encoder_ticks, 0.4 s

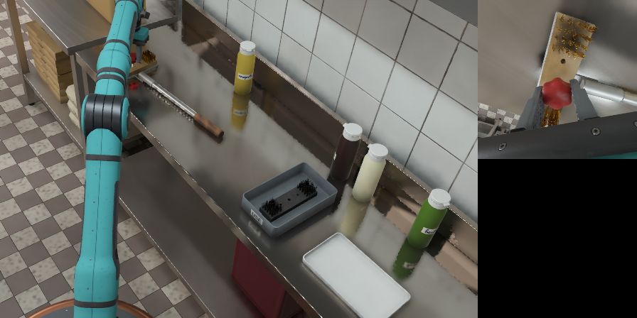R joints -70 39 51 0 89 -164, 388 907 62, 0 0 -100, 81 -59 0, 36. Camera 39 -733 1210, 32 64 -70, 93 -36 10
1249,2494,2632,2044,3063,183,36

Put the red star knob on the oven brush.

1249,2492,2651,2045,3046,183,26
